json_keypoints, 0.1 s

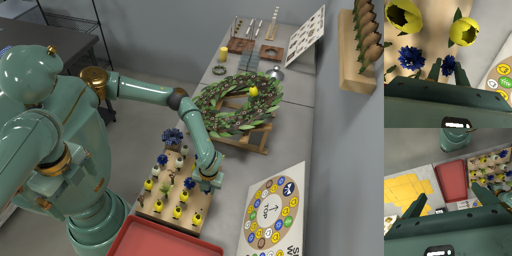R 307 -165 432, 0 0 -100, 0 100 0, 110. L 536 146 46, 0 0 -100, 100 1 0, 32. Base. Camera 662 -338 971, -24 62 -75, 94 35 -1
{"right": {"points": [307.6, -164.7, 551.6, 307.4, -229.8, 431.7, 307.5, -99.8, 431.6]}, "left": {"points": [536.1, 145.9, 166.4, 561.7, 146.4, 46.3, 510.1, 145.9, 46.4]}, "base": [0.0, 0.0, 0.000]}

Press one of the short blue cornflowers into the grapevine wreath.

{"right": {"points": [307.3, -164.5, 551.7, 307.2, -229.6, 431.8, 307.3, -99.6, 431.7]}, "left": {"points": [536.4, 146.4, 174.6, 560.6, 146.8, 54.5, 511.8, 146.3, 54.6]}}
